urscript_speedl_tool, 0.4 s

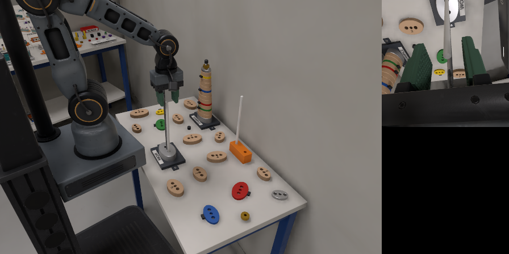R -78 446 826, 0 100 1, -90 0 -43, 40. Base. Camera 723, 0 56 83, 100 0 0

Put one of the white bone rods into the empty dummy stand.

speedl(in_tool([0.001, 0.000, 0.022, 0.00, 0.00, 0.00]), a=5)
rq_move(146)
set_base([0.000, 0.000, 0.000])
